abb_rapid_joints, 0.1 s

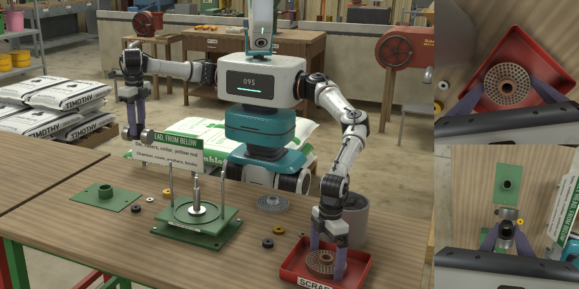R joints 106 42 -87 82 100 -105 -52, 514 -260 299, 0 0 -100, -100 -5 0, 40. L joints 79 45 -100 45 97 -73 -42, 565 468 16, 0 0 -100, 66 75 -1, 128. Torso joints 385. Base. Camera 1768 793 879, -80 -47 -37, -50 87 -1
T_ROB_R: MoveAbsJ [106.0,42.3,-87.1,81.9,100.0,-105.0,-51.9], vmax, fine, tool0;
T_ROB_R: g_MoveTo 39.8;
T_ROB_L: MoveAbsJ [79.4,45.0,-99.7,44.9,97.3,-72.7,-42.3], vmax, fine, tool0;
T_ROB_L: g_MoveTo 127.9;
Set_torso [384.7];
Set_base [0.0,0.0,0.0];

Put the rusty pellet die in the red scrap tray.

T_ROB_R: MoveAbsJ [106.6,42.1,-86.9,81.7,100.3,-105.6,-51.8], vmax, fine, tool0;
T_ROB_R: g_MoveTo 29.7;
T_ROB_L: MoveAbsJ [80.9,45.6,-101.6,45.9,98.6,-72.7,-42.1], vmax, fine, tool0;
T_ROB_L: g_MoveTo 128.0;
Set_torso [383.7];
